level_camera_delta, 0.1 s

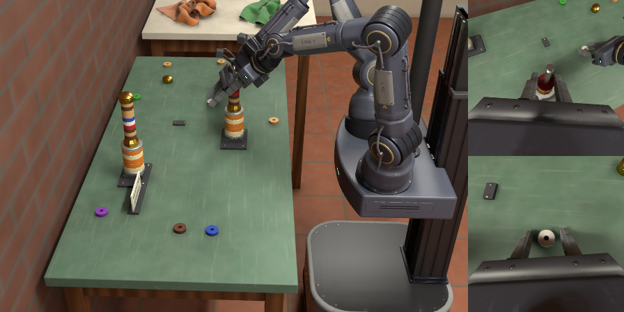R -79 983 1806, -65 75 -9, -13 0 99, 51. L -3 822 1576, -57 75 33, 50 0 86, 29. Base. Camera 1760, 0 56 83, 100 0 0

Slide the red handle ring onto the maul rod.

R499501500500500500460 L500502501499500500516 B500500500
